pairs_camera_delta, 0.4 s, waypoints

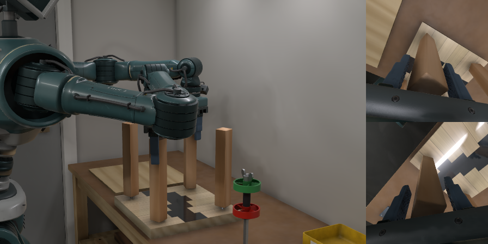R -67 89 1303, 2 98 20, 10 -20 97, 58. L 22 39 1568, 0 98 20, 69 14 -71, 58. Base. Camera 549, 0 -98 -20

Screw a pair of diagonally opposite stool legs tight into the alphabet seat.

R: position x=+0 y=+0 z=+0 rotation rx=-1.0 ry=-50.8 rz=-10.0 | L: position x=+0 y=+0 z=+0 rotation rx=+0.2 ry=-50.6 rz=-10.5 | base forward=+0 left=+0 turn_left=+0.0
